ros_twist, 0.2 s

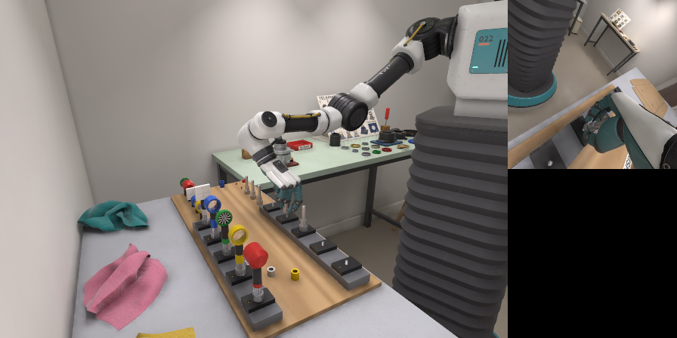R 501 -344 78, 0 0 -100, -10 100 0, 14, tips 15 31 124, 24 59 125, 6 61 125, -10 43 56, -22 42 51. Base. Camera 1096 114 459, -67 -66 -34, -69 72 -4

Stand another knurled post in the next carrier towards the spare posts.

twist: {linear: {x: -0.005, y: -0.002, z: -0.024}, angular: {x: 0.00, y: 0.00, z: 0.00}}
gripper: {position: 0.000}
thumb: {thumb_x: 0.000, thumb_y: 0.000, thumb_z: 0.000}
index: {index_x: 0.000, index_y: 0.000, index_z: 0.000}
middle: {middle_x: 0.000, middle_y: 0.000, middle_z: 0.000}
ring: {ring_x: 0.000, ring_y: 0.000, ring_z: 0.000}
little: {little_x: 0.000, little_y: 0.000, little_z: 0.000}
cmd_vel: {linear: {x: 0.000, y: 0.000}, angular: {z: 0.00}}
